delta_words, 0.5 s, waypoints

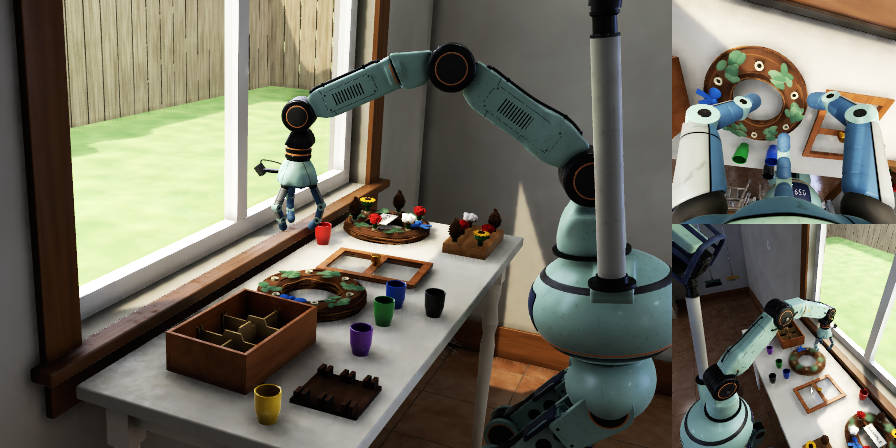R -70 554 1773, -1 100 0, 69 1 73, 60, tips 0 -38 146, 34 19 147, -33 19 146. Base. Camera 716, 1 30 95, 100 -4 0

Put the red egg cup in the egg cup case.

R right 19 down 5 away 101 tipaway 1 ccw 35 open 3t500498500i501501500m499501500 B500500500
